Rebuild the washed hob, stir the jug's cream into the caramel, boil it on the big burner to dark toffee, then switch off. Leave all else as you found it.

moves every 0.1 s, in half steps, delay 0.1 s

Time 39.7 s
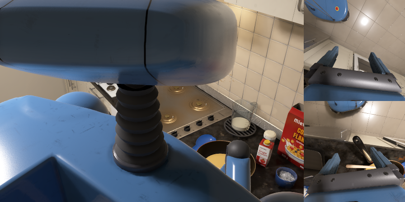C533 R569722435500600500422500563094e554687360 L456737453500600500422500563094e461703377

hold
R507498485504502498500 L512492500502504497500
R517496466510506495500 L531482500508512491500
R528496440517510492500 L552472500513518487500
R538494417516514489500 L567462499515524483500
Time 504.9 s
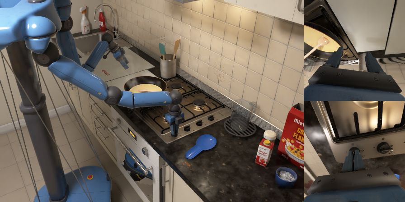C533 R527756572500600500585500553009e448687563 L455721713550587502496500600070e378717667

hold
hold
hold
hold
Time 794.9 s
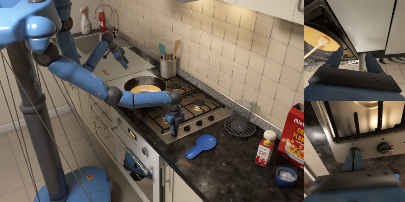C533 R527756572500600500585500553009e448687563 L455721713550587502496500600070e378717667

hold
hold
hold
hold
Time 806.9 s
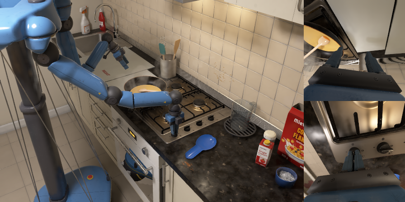C533 R527756572500600500585500553009e448687563 L455721713550587502496500600070e378717667

hold
hold
hold
hold
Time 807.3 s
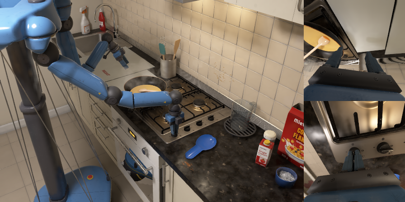C533 R527756572500600500585500553009e448687563 L455721713550587502496500600070e378717667

hold
hold
hold
hold
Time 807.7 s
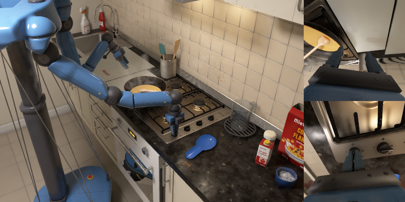C533 R527756572500600500585500553009e448687563 L455721713550587502496500600070e378717667

hold
hold
hold
hold
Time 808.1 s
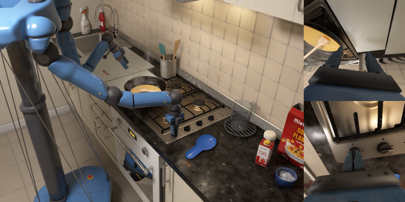C533 R527756572500600500585500553009e448687563 L455721713550587502496500600070e378717667

hold
hold
hold
hold
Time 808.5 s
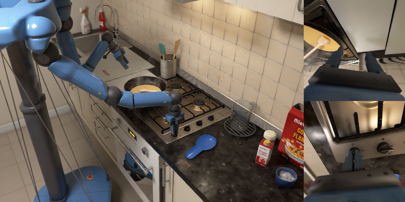C533 R527756572500600500585500553009e448687563 L455721713550587502496500600070e378717667

hold
hold
hold
hold
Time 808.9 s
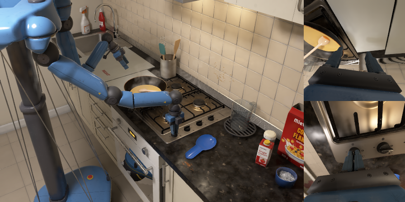C533 R527756572500600500585500553009e448687563 L455721713550587502496500600070e378717667

hold
hold
hold
hold
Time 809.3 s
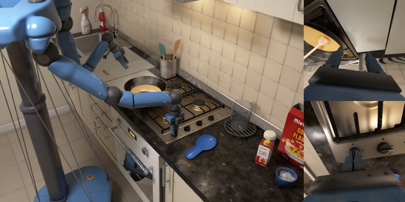C533 R527756572500600500585500553009e448687563 L455721713550587502496500600070e378717667

hold
hold
hold
hold
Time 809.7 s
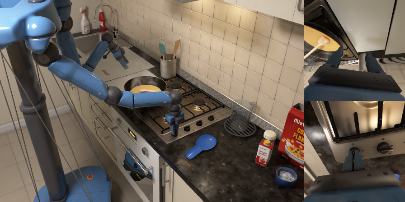C533 R527756572500600500585500553009e448687563 L455721713550587502496500600070e378717667

hold
hold
hold
hold
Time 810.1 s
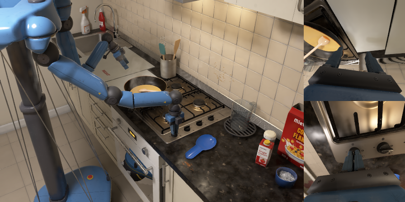C533 R527756572500600500585500553009e448687563 L455721713550587502496500600070e378717667

hold
hold
hold
hold
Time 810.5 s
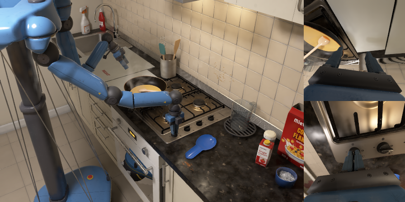C533 R527756572500600500585500553009e448687563 L455721713550587502496500600070e378717667

hold
hold
hold
hold
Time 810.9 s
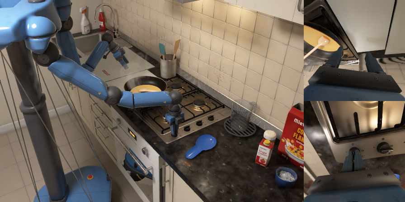C533 R527756572500600500585500553009e448687563 L455721713550587502496500600070e378717667

hold
hold
hold
hold
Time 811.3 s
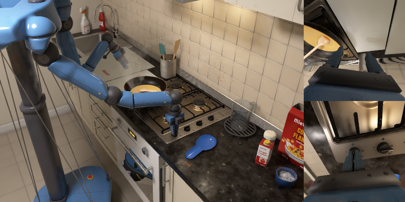C533 R527756572500600500585500553009e448687563 L455721713550587502496500600070e378717667

hold
hold
hold
hold
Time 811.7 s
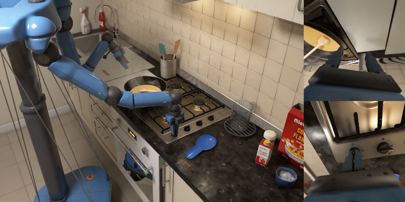C533 R527756572500600500585500553009e448687563 L455721713550587502496500600070e378717667

hold
hold
hold
hold
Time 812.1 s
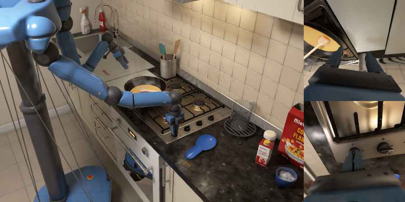C533 R527756572500600500585500553009e448687563 L455721713550587502496500600070e378717667

hold
hold
hold
hold
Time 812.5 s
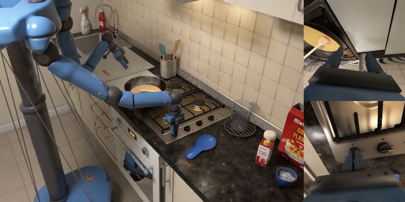C533 R527756572500600500585500553009e448687563 L455721713550587502496500600070e378717667

hold
hold
hold
hold
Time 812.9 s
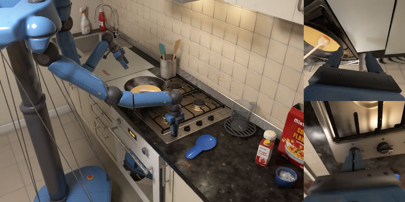C533 R527756572500600500585500553009e448687563 L455721713550587502496500600070e378717667

hold
hold
hold
hold
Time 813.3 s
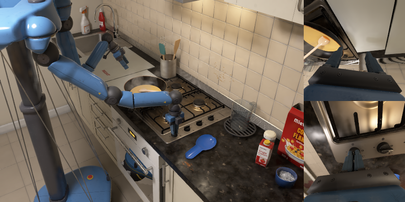C533 R527756572500600500585500553009e448687563 L455721713550587502496500600070e378717667

hold
hold
hold
hold
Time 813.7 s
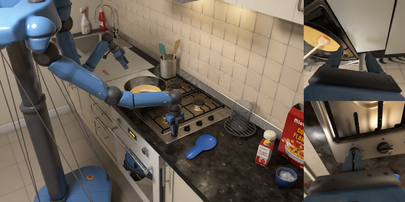C533 R527756572500600500585500553009e448687563 L455721713550587502496500600070e378717667

hold
hold
hold
hold
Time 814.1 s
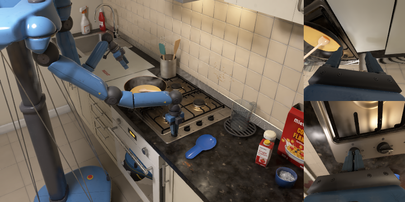C533 R527756572500600500585500553009e448687563 L455721713550587502496500600070e378717667

hold
hold
hold
hold
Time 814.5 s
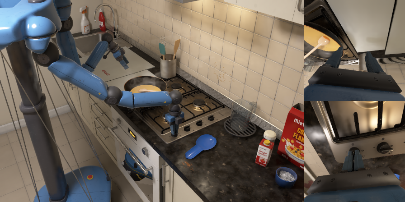C533 R527756572500600500585500553009e448687563 L455721713550587502496500600070e378717667

hold
hold
hold
hold
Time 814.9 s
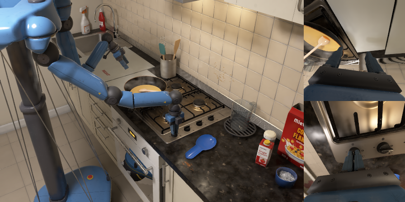C533 R527756572500600500585500553009e448687563 L455721713550587502496500600070e378717667

hold
hold
hold
hold
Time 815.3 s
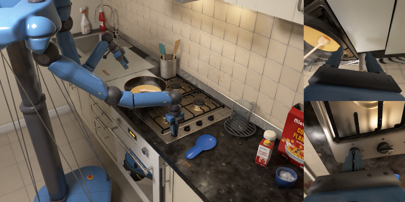C533 R527756572500600500585500553009e448687563 L455721713550587502496500600070e378717667

hold
hold
hold
hold
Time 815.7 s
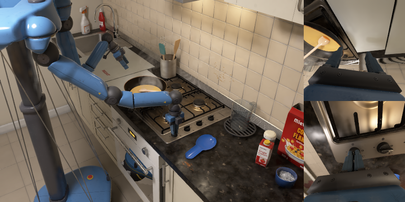C533 R527756572500600500585500553009e448687563 L455721713550587502496500600070e378717667

hold
hold
hold
hold
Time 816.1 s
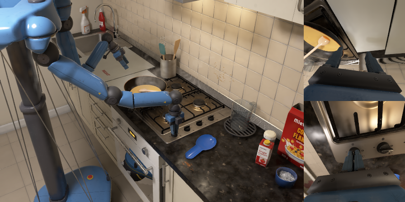C533 R527756572500600500585500553009e448687563 L455721713550587502496500600070e378717667

hold
hold
hold
hold
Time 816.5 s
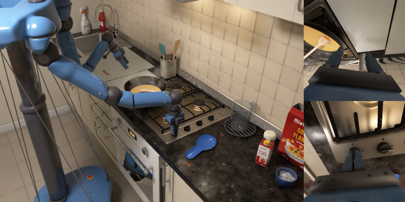C533 R527756572500600500585500553009e448687563 L455721713550587502496500600070e378717667

hold
hold
hold
hold
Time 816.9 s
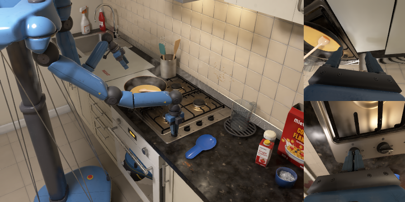C533 R527756572500600500585500553009e448687563 L455721713550587502496500600070e378717667

hold
hold
hold
hold
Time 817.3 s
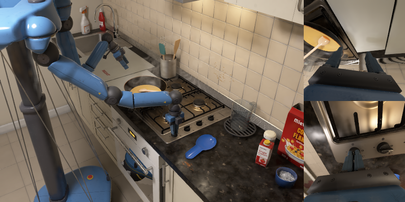C533 R527756572500600500585500553009e448687563 L455721713550587502496500600070e378717667

hold
hold
hold
hold
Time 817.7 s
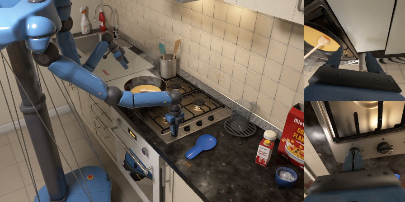C533 R527756572500600500585500553009e448687563 L455721713550587502496500600070e378717667

hold
hold
hold
hold
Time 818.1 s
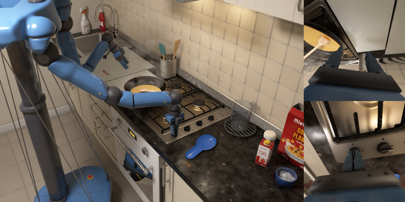C533 R527756572500600500585500553009e448687563 L455721713550587502496500600070e378717667

hold
hold
hold
hold
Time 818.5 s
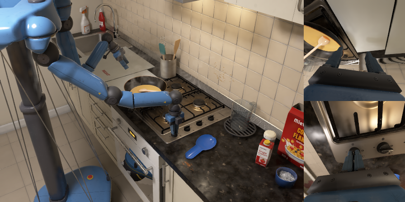C533 R527756572500600500585500553009e448687563 L455721713550587502496500600070e378717667

hold
hold
hold
hold
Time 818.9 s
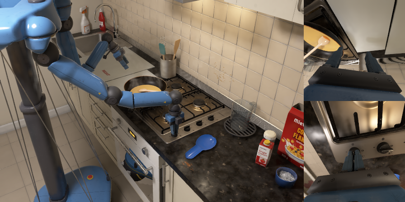C533 R527756572500600500585500553009e448687563 L455721713550587502496500600070e378717667

hold
hold
hold
hold
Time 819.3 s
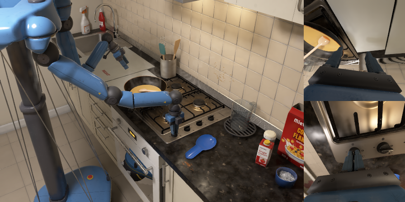C533 R527756572500600500585500553009e448687563 L455721713550587502496500600070e378717667

hold
hold
hold
hold
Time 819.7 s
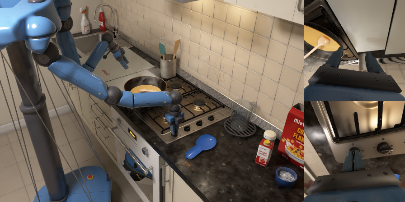C533 R527756572500600500585500553009e448687563 L455721713550587502496500600070e378717667

hold
hold
hold
hold
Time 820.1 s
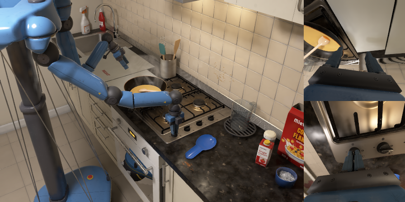C533 R527756572500600500585500553009e448687563 L455721713550587502496500600070e378717667

hold
hold
hold
hold
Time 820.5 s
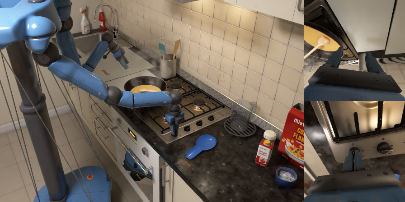C533 R527756572500600500585500553009e448687563 L455721713550587502496500600070e378717667

hold
hold
hold
hold
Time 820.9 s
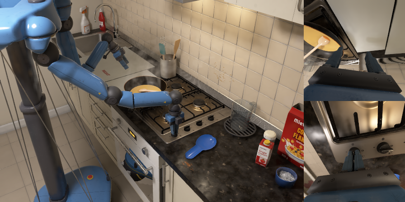C533 R527756572500600500585500553009e448687563 L455721713550587502496500600070e378717667

hold
hold
hold
hold
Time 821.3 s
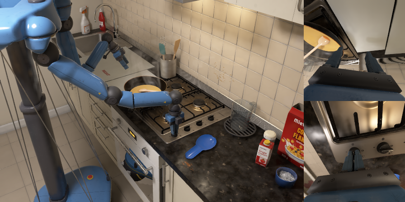C533 R527756572500600500585500553009e448687563 L455721713550587502496500600070e378717667

hold
hold
hold
hold
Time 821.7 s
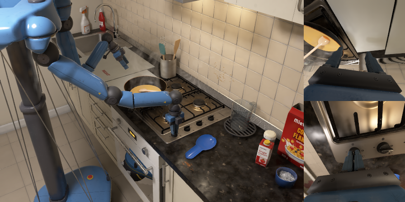C533 R527756572500600500585500553009e448687563 L455721713550587502496500600070e378717667

hold
hold
hold
hold
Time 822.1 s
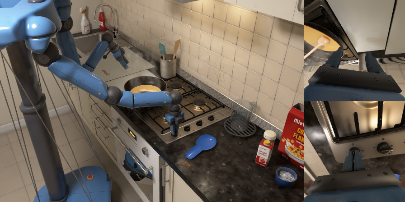C533 R527756572500600500585500553009e448687563 L455721713550587502496500600070e378717667

hold
hold
hold
hold
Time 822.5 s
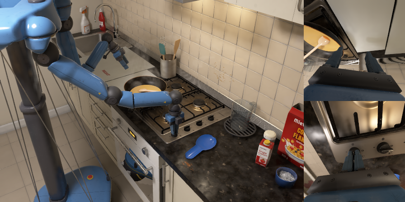C533 R527756572500600500585500553009e448687563 L455721713550587502496500600070e378717667

hold
hold
hold
hold
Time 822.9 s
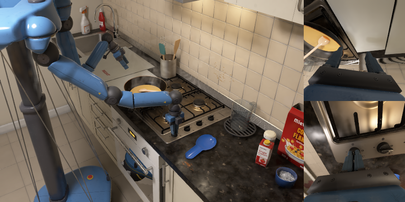C533 R527756572500600500585500553009e448687563 L455721713550587502496500600070e378717667

hold
hold
hold
hold
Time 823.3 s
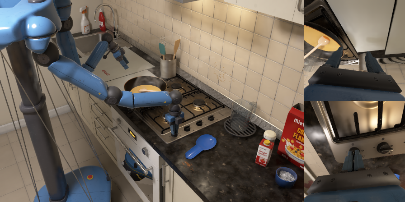C533 R527756572500600500585500553009e448687563 L455721713550587502496500600070e378717667

hold
hold
hold
hold
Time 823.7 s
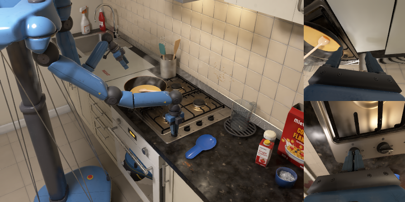C533 R527756572500600500585500553009e448687563 L455721713550587502496500600070e378717667

hold
hold
hold
hold
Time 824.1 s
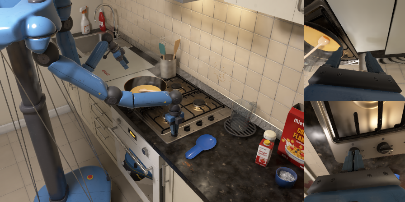C533 R527756572500600500585500553009e448687563 L455721713550587502496500600070e378717667

hold
hold
hold
hold
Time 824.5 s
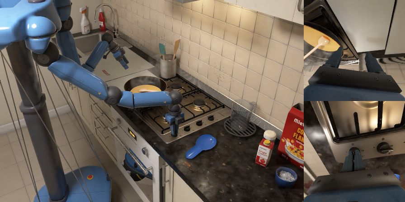C533 R527756572500600500585500553009e448687563 L455721713550587502496500600070e378717667

hold
hold
hold
hold
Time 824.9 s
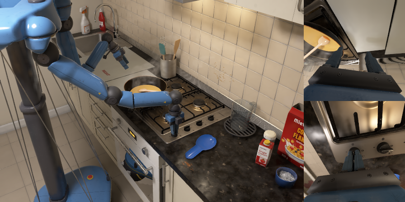C533 R527756572500600500585500553009e448687563 L455721713550587502496500600070e378717667

hold
hold
hold
hold
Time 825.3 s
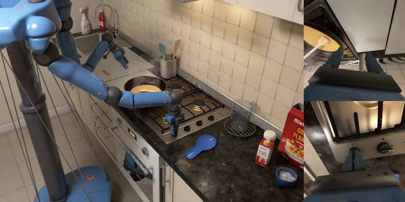C533 R527756572500600500585500553009e448687563 L455721713550587502496500600070e378717667

hold
hold
hold
hold
